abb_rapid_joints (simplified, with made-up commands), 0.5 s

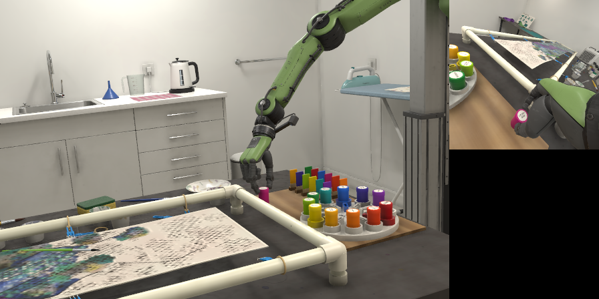R joints -42 55 41 18 105, 86 -698 61, 14 11 -98, 53 -84 -2, 19, tips 15 23 124, 15 71 126, 6 43 74, -10 41 66. Torso joints 863. Base. Camera 1370 -1036 450, -96 18 -21, 20 98 -7
MoveAbsJ [-42.4,54.9,41.3,17.5,105.2], v10, fine, tool0;
g_MoveTo 19.4;
Set_thumb [15.3,22.7,124.3];
Set_index [15.4,70.7,125.5];
Set_middle [6.1,43.5,73.8];
Set_ring [-10.0,40.5,65.8];
Set_torso [863.1];
Set_base [0.0,0.0,0.0];

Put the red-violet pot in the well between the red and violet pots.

MoveAbsJ [-40.8,53.9,39.6,18.2,103.4], v20, fine, tool0;
g_MoveTo 0.0;
Set_thumb [15.3,27.5,123.4];
Set_index [15.4,63.2,124.8];
Set_middle [6.6,43.2,73.7];
Set_ring [-10.0,40.5,65.9];
Set_base [-0.2,0.0,0.0];
